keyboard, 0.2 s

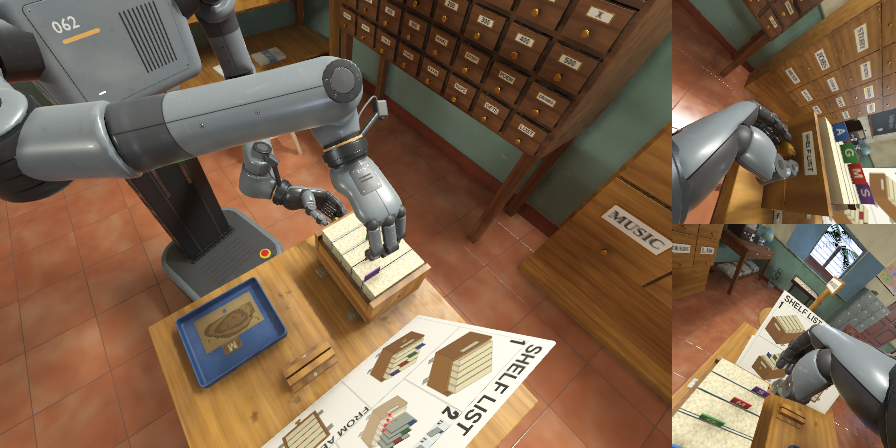R 76 425 272, 9 99 -12, 51 -15 -85, 19, tips 17 29 124, 25 64 125, 6 64 125, -14 65 121. L 5 601 427, 58 1 -82, -74 -40 -53, 31, tips 17 -23 124, 26 -70 125, 6 -70 125, -15 -70 121. Camera 661, 1 82 57, 100 -2 0

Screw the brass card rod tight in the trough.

-
